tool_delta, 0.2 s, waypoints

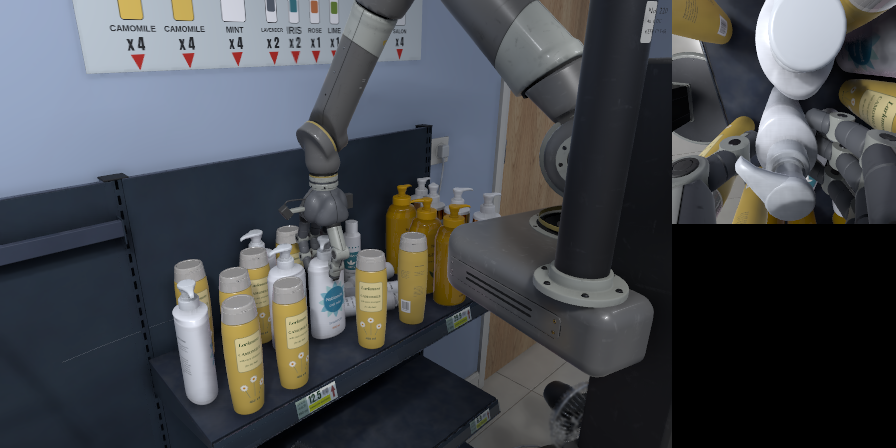R -32 430 955, 0 100 0, -46 0 89, 52, tips 0 -36 175, 30 30 176, 0 40 178, -30 35 178. Base. Camera 601, -1 33 94, 100 3 0

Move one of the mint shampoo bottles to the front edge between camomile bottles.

R500500499500500500484t500528491i500489498m500477495r500483496
